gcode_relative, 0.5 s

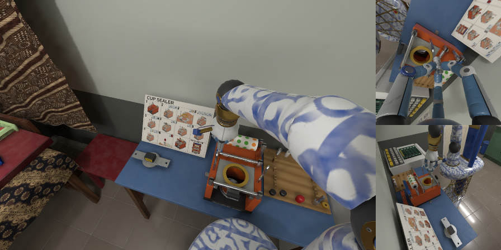R 408 175 1126, 22 0 -98, 98 2 22, 12, tips 0 -14 146, 13 7 146, -12 7 146. Base. Camera 16 176 1605, 66 21 -72, 31 -95 0

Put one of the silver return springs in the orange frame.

G91 G1 X-2.7 Y1.7 Z-12.0 A0.0 B0.0 C0.0 S0.4
M100 (middle) 0.5 1.4 0.1
